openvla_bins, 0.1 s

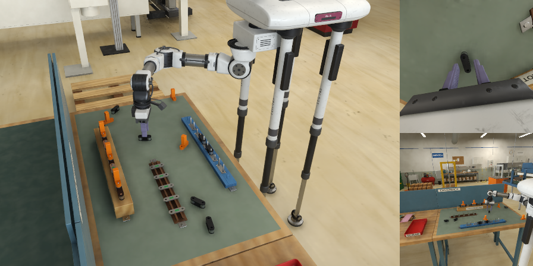R -228 -8 1473, -1 82 57, -2 57 -82, 34. Base. Camera 1738, 1 -82 -57

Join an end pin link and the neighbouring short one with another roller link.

128 128 128 128 128 128 80 128 128 128
